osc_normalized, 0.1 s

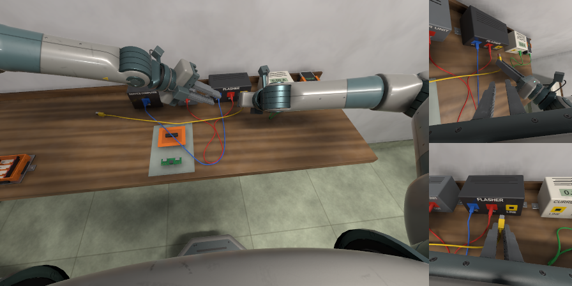R 667 -179 62, 70 14 -70, 1 -98 -18, 13. L 590 -51 166, 26 -73 -63, 1 -65 76, 24. Base. Camera 128 -9 566, 57 -6 -82, -10 -100 0

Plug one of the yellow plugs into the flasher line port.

[0.025, -0.030, -0.022, -0.071, 0.001, 0.001, 1.00, -0.012, 0.008, 0.012, 0.009, -0.010, 0.008, 0.63, 0.000, 0.000, 0.000]
